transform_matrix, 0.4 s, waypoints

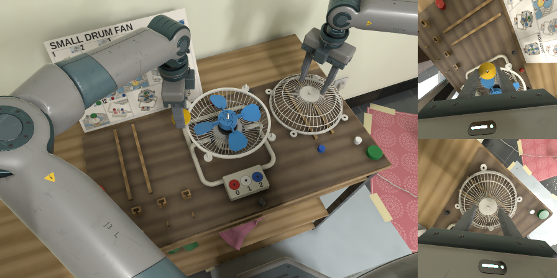R 644 -245 126, 0 0 -100, -87 -50 0, 64. L 625 181 187, 0 1 -100, 94 -34 0, 49. Base. Camera 150 250 849, 49 -15 -86, -33 -94 -2
right matrix: 0.498 -0.867 0.004 0.644 -0.867 -0.498 0.001 -0.245 0.001 -0.004 -1.000 0.126; gripper: 0.064
left matrix: 0.341 0.940 -0.001 0.625 0.940 -0.341 0.006 0.181 0.005 -0.003 -1.000 0.187; gripper: 0.049
base: 0.000 0.000 0.000

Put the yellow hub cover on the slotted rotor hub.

right matrix: 0.498 -0.867 0.004 0.644 -0.867 -0.498 0.001 -0.246 0.001 -0.004 -1.000 0.125
left matrix: 0.341 0.940 -0.003 0.602 0.940 -0.341 0.003 0.064 0.002 -0.004 -1.000 0.199; gripper: 0.039
